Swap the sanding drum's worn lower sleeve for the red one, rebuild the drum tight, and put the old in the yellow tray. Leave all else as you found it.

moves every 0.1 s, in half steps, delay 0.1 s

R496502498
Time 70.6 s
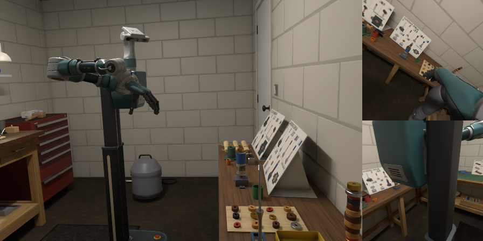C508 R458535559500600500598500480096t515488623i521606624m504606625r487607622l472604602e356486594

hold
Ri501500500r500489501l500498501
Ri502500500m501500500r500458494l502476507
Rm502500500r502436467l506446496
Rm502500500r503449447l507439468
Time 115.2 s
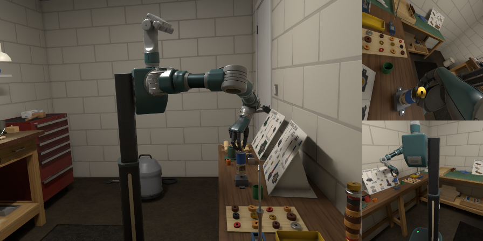C508 R567584580500600500424500435023t514527625i525563625m506566625r490543556l478542551e551506533

Rt500498500i500503500m500503500
Rt500494500i500508500m500506500r500499502l500499501
Rt500493500i500509500m500506500r500497503l500500503
Rr500498506l500499504
Ri499503500r500499504l501497504
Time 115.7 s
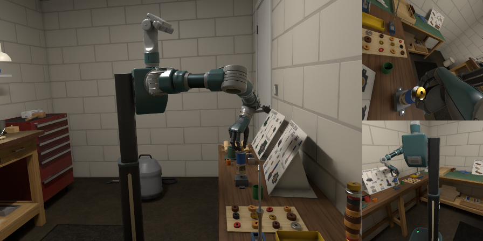C508 R567584580500600500424500435033t514523625i524569625m506571625r490542557l478541552e551506533

Rl501498505
Rt501500500r500500502
R497500501498506499500m501500500r500500502
R497502501498528499500r500500502l500500502
R497504501500556500500r500500502e491506482
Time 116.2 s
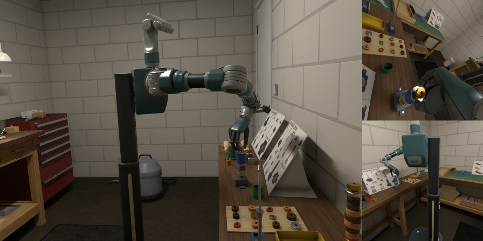C508 R567584580500600500423500436040t515519625i523574625m506574625r490540563l478539558e551506533

R498502499500586500500r500500502
R498500499500608500500t500501500r500500502
R497498501500616500500e459508439
R497498501501618498500t500504500i500497500m500496500
R496498503503618499500t500506500i500496500m500495500e438504427
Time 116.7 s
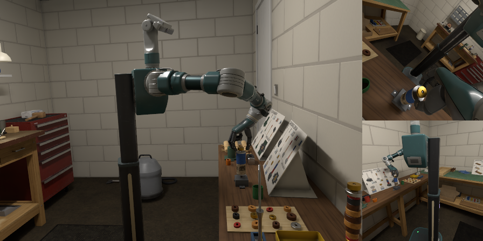C508 R567585579500600499400500498040t515519625i523574625m507574625r490540565l478539560e545508524

R495498502502612501500i500496500m500495500
R495498502502590501500t500505500i500496500m500495500
R496498503503562499500t500505500i500496500m500495500
R498498504501532498500i500496500m500494500
Rt500505500i500496501m500500499
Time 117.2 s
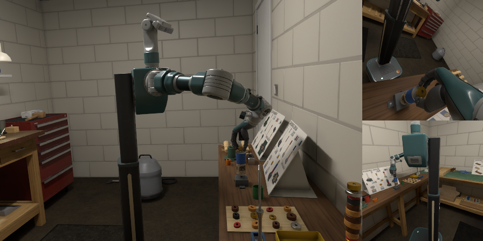C508 R567585579499600500442500581026t515527625i523568625m507567626r490540566l478539560e530509509

Rt499500499i500496500
Ri500495500
R497500501500492500500t500506498i500497499m499495499e508496506
R498500499500466500500t501513497i499495498m499492498r500500497l501500497e525496521
R500500500500436500500t501512498m500493499
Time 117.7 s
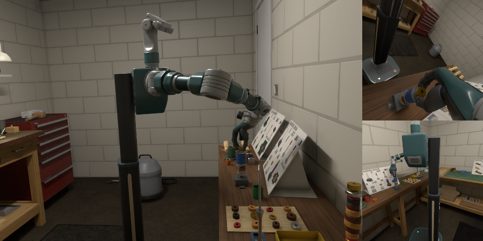C508 R567585579500600500444500583023t515528624i524565626m507567625r490540566l478539560e530509508

R502500501498406499500t500512497i499494498m500493498r500500497e560500559
R499500502498386499500t498513497i499492498m500493498r500500497l501501497
R500500500498376499500t494514496i499489497m500492497e563498576
R498500499498376499500t494515495i498487496r500500497
R498498495498376499500r500500497l500500498e544484564
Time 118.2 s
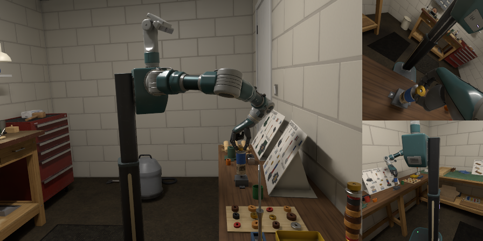C508 R568585580500600501403500525020t520531624i524567626m505564625r490540562l479540556e544508523

R500496500498386499500t492515495m501492497l500500498
R500494504498418499500t491515495i499491498r500501497l500500498
R497494510500452500500t491514495i500497499m500489496l500501498
R496494509
R494494508t488512496r500501499
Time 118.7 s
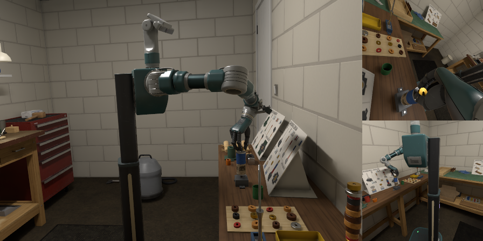C508 R568585579500600500420500440015t521533624i523561624m506566625r490541558l479540553e550506533

hold
hold
Rt495508497i500499500m500492497
R491498509500500500500t500502499i500501500m500498499
Rt501500500m500501500
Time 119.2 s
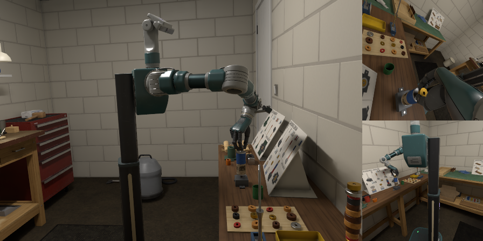C508 R569584579500600500424500436016t516532624i523559623m506567626r490542556l478541551e551505533

Rt501499500i500502500m499501500
Rt499498500i500502500m499501500
Rt498498500i500502500m500502500
Rt497492500i500508500m500506499r500499502l500499502
Rt496488500i500512501m500507499r500497503l500499503
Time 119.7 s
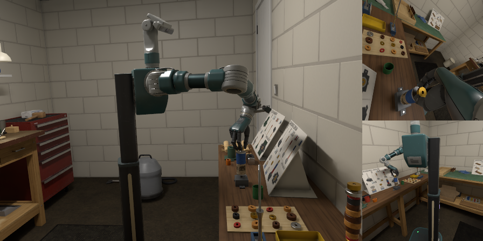C508 R568584580500600499424499435021t519530624i524563624m506570626r490542556l478541551e551505534

Ri500512501m500503499r500499506
Rt498495500i500505501l501499505
R497500501501508498500r500500503
R496502500500528500500r500500502l500499504
R494504499500554500500t500501500r500500502l500500502
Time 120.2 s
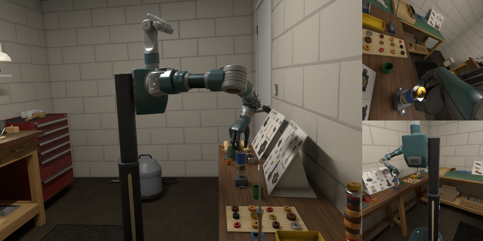C508 R568584580500600500423500437042t515518624i524575625m506575625r491540563l479539557e551506533

R496504500500586500500i500499500e482508469
R496500500500608500500i500500501r499500502
R496498500500618500500t500506500i500497500m500497500r499500501
R496498500500618500500t500503500r500500501e449508432
R495498502502618501500t500504500i500494499m500495500
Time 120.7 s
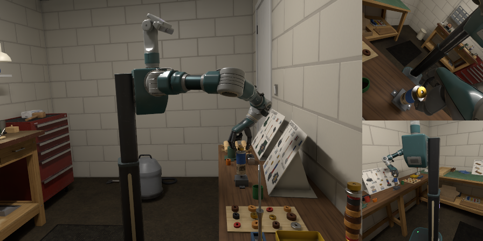C508 R567585580500600499400500509039t515520624i524574626m506574625r490540565l479539559e544508524

R496498503503612499500t500504500i500495500m500495500e433500429
R496498503503590499500i500496500m500495500
R496498503500564500500t500503500i500496500m500495500
R496498503500532500500t500503500i500495500m500495500
Rt500504500m501500500
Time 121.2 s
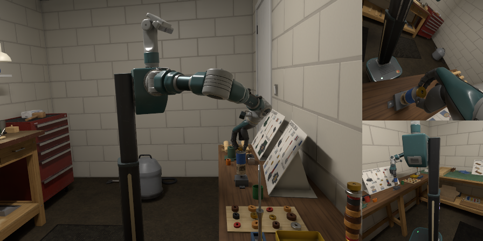C508 R567585579499600500442500581026t515526624i524567625m506567625r490540566l479539559e531509509

Ri500496500m500501500
Rt500501500i500499500m500498499
R497500501500492500500t500507498i499497499m499493498r500500499l500500499
R499500502500468500500t501511497i499494498m500491497r500500497l500500497
R499500502501438498500l501500497e545500540
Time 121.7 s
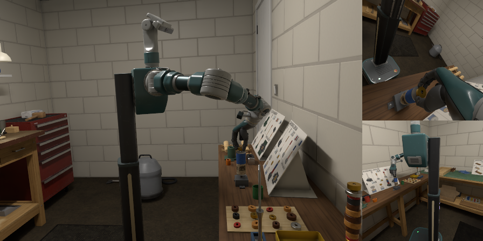C508 R567585579500600500444500583023t515528624i524564626m506566625r490540565l479539559e530509508

R502500501499406497500t501512497i499494498r500500497
R502500501498386499500t500513496i499493498m499492497r500500497l501501498e570496575
R502500501498376499500t496514496i499490497m500492497l500500498
R503498499498374499500t491514496i498489497m500492498r500500497l500500498e554490572
R501498498498374499500t488513496r500500497l500500498
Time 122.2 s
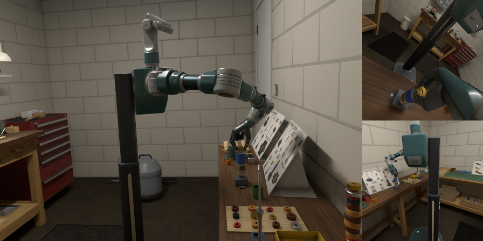C508 R567585580500600501401500515019t524531624i524565625m505565625r490540561l479540555e544508523

R504496502498386499500i498490497m500491497l500501498
R502494505498418499500t489511496r500501498l500501498e521488535
R499492511498452499500i500496499m500488495
hold
R495494511501494498500t488508497i500498499r499501499l500501499
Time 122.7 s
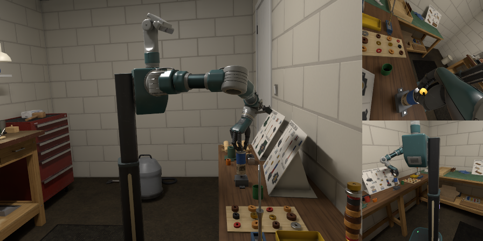C508 R568585578499600500422499438012t521535623i523558624m506565626r491540557l479540552e551506533

hold
hold
Rt494506498i500500501m500491497
Rt500502499i500500501m500498499
Rt501500500i500501500m499500500
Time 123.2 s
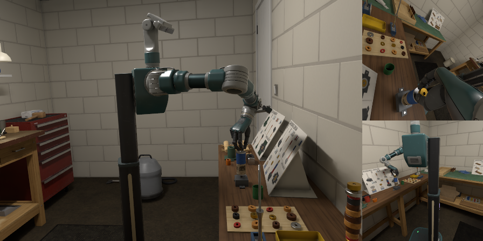C508 R569584579500600499424500435013t517534623i523557623m506566626r490541557l478541551e551505533

R493498510t500499500i500501500m499501500
Rt499498500i500502499m499501499
Rt498497500i500502499m500502499
Rt497491500i500508500m500505499r500500502l500499502
Rt495487501i500513501m501507499r501498503l501498503
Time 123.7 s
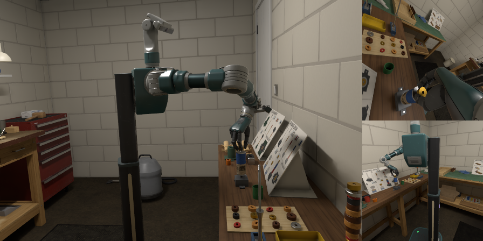C508 R568584580500600500424500435020t520531623i524562624m506570626r490541557l478541551e551505534

Rt495487501i499514501m500504500r500499506l501498505
Rt497494501i500507501m500501500l500499503
Rt499499500i500501500m500499500r500499503l500500502
Ri500498500r500500502l500500502
R497500501500506500500r500500502
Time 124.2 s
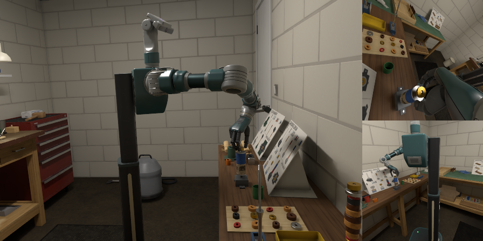C508 R568584580500600500424500435042t515518624i524576625m506575625r490540563l478539556e551505534

R495502502500528500500r500501503
R493504501500556500500r500500502l500500502
R494504499500586500500e479512465
R496500498500608500500t500501500r500500501
R496498500500616500500t500506499i500498500m500497499r500501499e461504443
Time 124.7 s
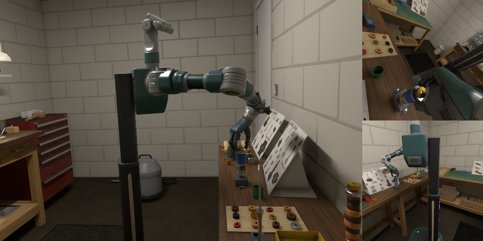C508 R567585580500600500409500458040t515519624i524574625m506575625r490540566l478539558e548507530

R495498502500618500500t500503500m500497500r500501500
R494498504500618500500t500504500i500496500m500495500
R495498502502612501500t500502501i500496501r500500501e435500429
R496498503503590499500t500503500i500496500m500495500
R496496503503564499500t500503500i500495500m500495500
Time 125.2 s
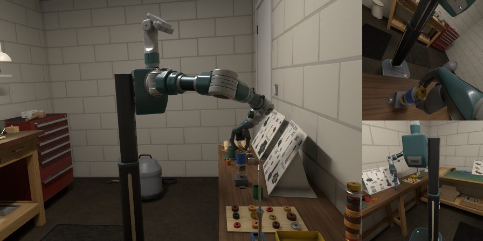C508 R567585579499600499424500565031t515524624i524571625m506570625r490541566l478539559e535509513

R496498503501532498500t500504500i500494500m500495500
R499498502500510500500i500495500m500495500
R499500502t500501500i500495500m500500499
Rt500499500i500494500m500501500
R497500501501500498500t500505499i500497499m500497499r500500499
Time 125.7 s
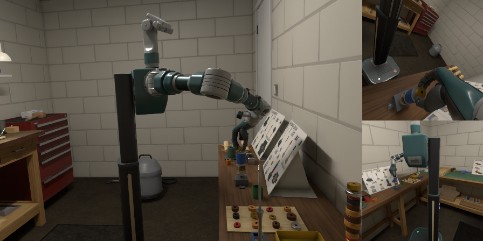C508 R567585580499600500446500584023t516527625i524564626m506566626r490540566l478539559e530508508

Rt500512497i499495498m500493498r500500497l501500498
R498500499500480500500t501518495i498492497m500490497
R500500500498452499500t501514497i499493498m500493498r500500497l501501497
R500500500498420499500t500511497r500500497e552500548
R500500500498394499500t498512496i499492497r500500497l501500498
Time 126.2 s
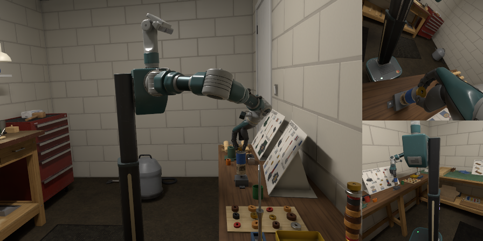C508 R567585580500600500433500575020t518529624i524564626m506565625r490540563l479539557e532509510

R500500500498380499500t495514496i498490497m500492497r500500497l500500498e567494576
R502498501498374499500t491514496i498490497r500500497l500500498
R504496504500374500500t489512496i499493498m500490496l500500498
R504496506500376500500t488510497r500501497l500501498e539486560
R502494510500400500500t488509497i499496499m500488495l500501498
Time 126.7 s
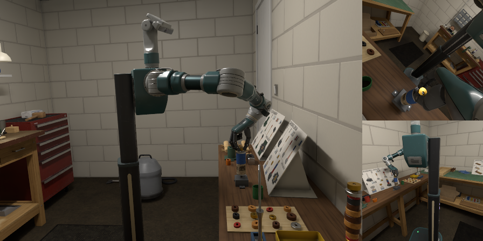C508 R567585578500600500402500482014t523534623i523559624m506566626r490540559l479540554e547508527

R498490513499436497500
R496490512499470497500t487504498m499488495r499501499l500501499
R496492512501488498500t494508497i500495499m499489497l500501499
hold
Rt496510497m500488496r500501499
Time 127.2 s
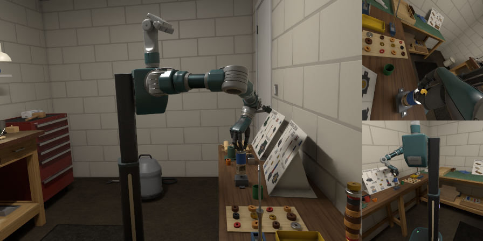C508 R569584578500600499423500436008t521537622i523555624m506565626r490542557l478542551e551506533

Rt495507497
Rt497503499i500499499m500494498
Rt499499500i499500500m499500500r500499501
Rt499498500i500501500m499501500
Rt498497500i500502500m499501500
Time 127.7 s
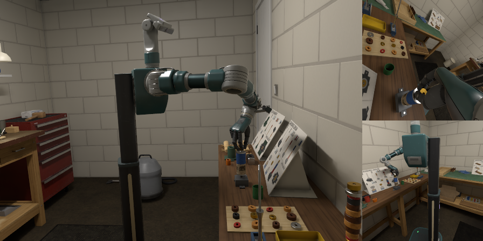C508 R568584579500600499424500435007t523538622i523555624m507567627r490542556l478542551e551506533

Rt498497500i500502499m500501499
Rt498495500i499503499m500503499
Rt494485502i500514501m500508499r500500502l500498504
Rt491480502i500519501m500509498r500499506l500499503
Ri500517501m500505499l501498505
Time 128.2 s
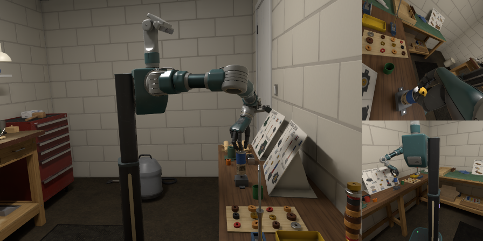C508 R568584580500600500424500435021t522532622i523563624m506572626r490541557l478541552e551505533

Rt497494501i500506501m500499500r500500503l500500503
R497500501i500499500r500500502l500500503
Rr500500502l500500502
R495500502t500501500i500498500
R495502502r500500502
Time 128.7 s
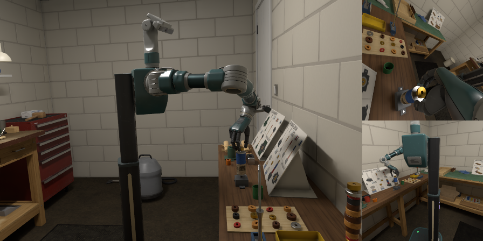C508 R568584580500600500424500435043t515518624i524576625m506575626r490540563l478540557e551506533

R495502502r500500502l500500501
R495504502
hold
R496500503l501499501
hold
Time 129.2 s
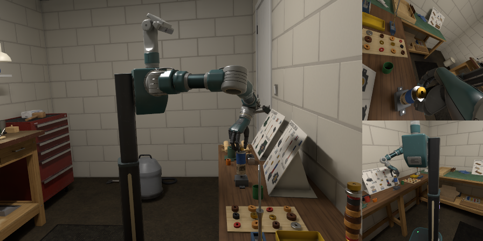C508 R567585580500600500424500435042t515518624i524575625m506575626r490540566l478540559e551506533

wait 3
Rt500504500i500496500m500496500
R496498503t500505500i500495500m500495500
Ri500495500m500494500
Rt500504500i500495500m500494500
Rt500504500i500495500m500494500
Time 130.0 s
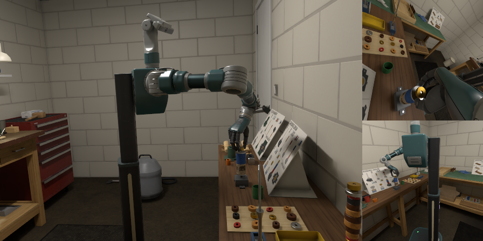C508 R567585580500600500424500435032t515523624i524570625m506569626r490540566l479539560e551506533

Ri500495500m500494500
Rt499504500i500495500m500494500
R498500504t499500500i500495500m500500499
Rt500501500i500499500m500498499
R498498504t500506499i499497499m500495498r500500499l500500499
R498494504t501512497i499494498m500492497r500500497l500500497
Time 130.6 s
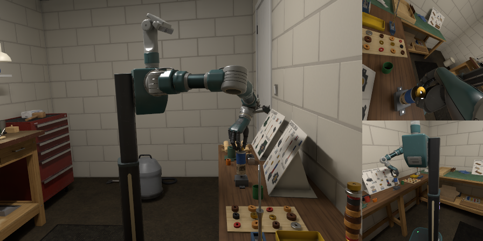C508 R567585580500600500424500435025t515526625i524565626m506566626r490540566l479539560e551506533

R499488502t501515496i499492497m500490496l501500497
Rr500500497
Rm500489496r500500497l501501497
hold
Rt501511497i499494499m500491497r500500497
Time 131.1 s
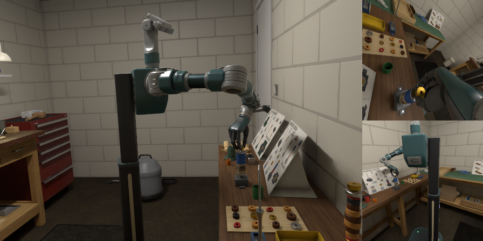C508 R567583580500600500424500435021t515528624i524563625m506565626r490540562l479540555e551506533

R496498503500498500500t500510497i499495499m500492497r500500497l500500498
R496498503500486500500l500500498
R498500504500470500500t500510498r500501497l500500498
R498500504500458500500t500511498l500501498
R496500503500454500500t500512497m500491497e504490509
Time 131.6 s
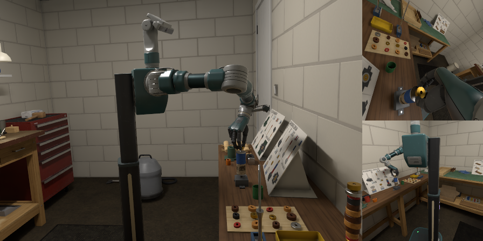C508 R567583580500600500434500425022t516527624i524563625m506565626r491541558l479540552e551505534

R496500503500456500500t500514496i499494498r499501499
R498498504498462499500m500490496l500501499
R496498503498476499500i498493498r499501499
R496498503500490500500r500502499l500501500
hold
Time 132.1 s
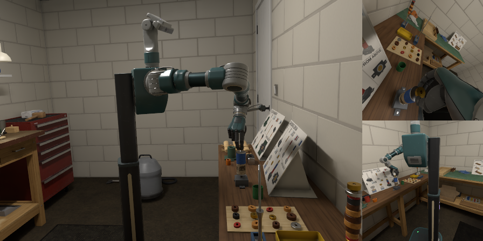C508 R567583580500600500459500409021t516528624i524563625m507565626r490542556l478542551e552503536

hold
R496486503
R496470504
R495458511500504500500
R493456523500508500500t500512497i499495499m499491497
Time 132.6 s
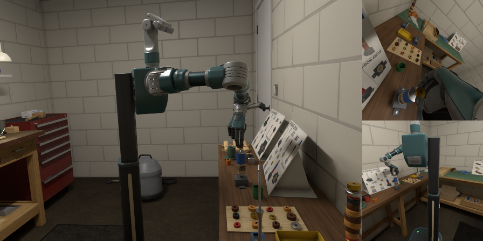C508 R567581581500600500460500408022t516527624i524563625m507564626r490543556l478542551e552502535

R490472551500514500500t500510498i500496499m499492497
R486494578498522499500e527502563
R483528588498530499500t500512497e530522571
R484556581500534500500t500514497i499495499m500491497e524540563
R485580562502538501500t500515496m500491496e516556553
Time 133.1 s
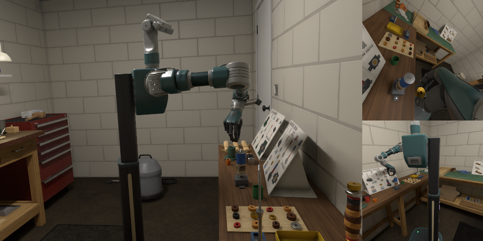C508 R565577595500600499446500416022t516527624i524563625m506564626r490543556l478542551e556502546

R488594543500538500500e509562540
R492600530501540498500i499494498m500490496e502568528
R493604523503538499500e498566521
R495604515503534499500
R495602511500530500500
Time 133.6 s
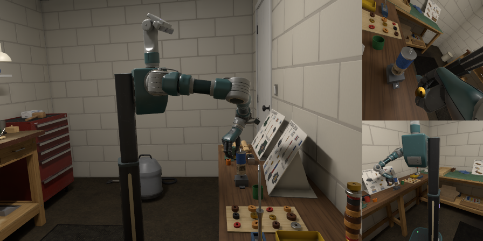C508 R562604607500600500419500441021t516527624i524562625m506564626r490543556l478542551e558518557

R496594507500524500500
R498582504501518498500t500511497i499496499m500493497
R499558502t500504499i500499500m500497499e491534513
R497534501t500499500i500501500m500501500e495518511
Rt500499500i500501500m500501500e499504506
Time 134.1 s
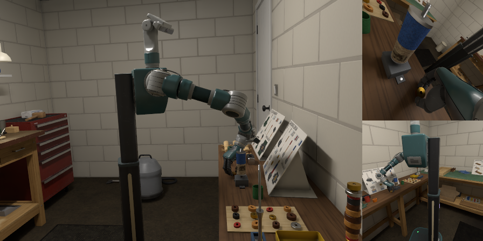C508 R562625608500600500410500456023t515526624i525563625m506564626r490543556l478542551e556532561

R497502501t500499500i500502500m500502500
Rt500498500i500503500m500503500
Rt500495500i500507500m500507500r500499501l500499501
Rt500490500i500512500m500511500r500499502l500500503
Ri499512500m500510500r500498506l500499504
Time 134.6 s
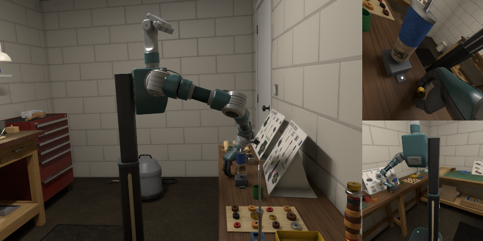C508 R562626608500600500411500455030t515523625i525567625m506568626r490543556l478542551e556533562

Rt500495500r500499504l501497504
Rm500503499r500497504l501498505
Rr500498503l500500503
R497492501r500499503l500500503
R497470501500502500500r500500502
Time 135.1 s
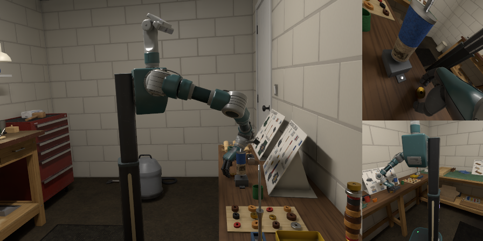C508 R562626608500600500411500455049t515515625i524579625m506579625r490539563l478540558e556533562

R498444499500506500500t500499500r500500502
R498416499500512500500r500501502
R499398497500520500500t500498500i500502500m500502500e505444458
R500392491500526500500e502440452
R501392485499532502500t500498500i500503500m500503500e495444446
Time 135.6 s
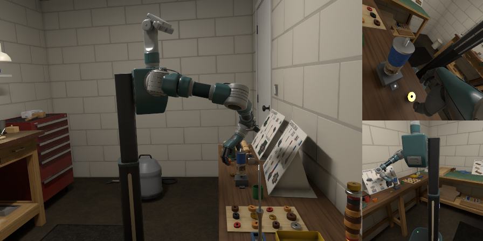C508 R562607607501600500406501465051t515514625i524580625m506580625r490540566l478539559e557524554

R502394479499534502500t500498500e487448437
R504398469500536500500t500497500i500502500m500502500e481452435
R506408452500536500500e472454426
R509424433499534502500t500498500i500502500m500502500
R513448415499530502500
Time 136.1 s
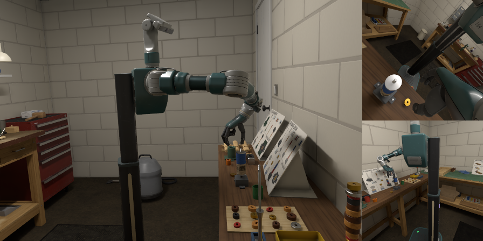C508 R564581598501600500400501496057t515511625i524582625m506583625r490540566l478539559e553510537

R514480413499526502500t500498500i500502500
R512514432500520500500t500499500
R505540458500512500500t500502500i500499500m500499500e484514479
R502556483t500507500i500496500m500497500r500500499l501500499e498518499
R499558497t500503500r499500500l501500501e506522510
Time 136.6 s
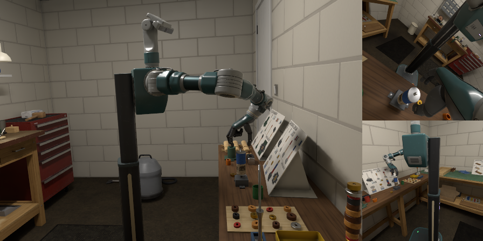C508 R567582580500600500401500514058t515510625i524584625m506584625r490540566l478539559e543509522

R496544503t500504500i500495500m500495500r500500501e504518506
R497526501t500504500i500495500m500495500r500500501l500500501
Ri500495500m500495500
R497502501t500504500i500495500m500495500
Rt500504500i500495500m500496500
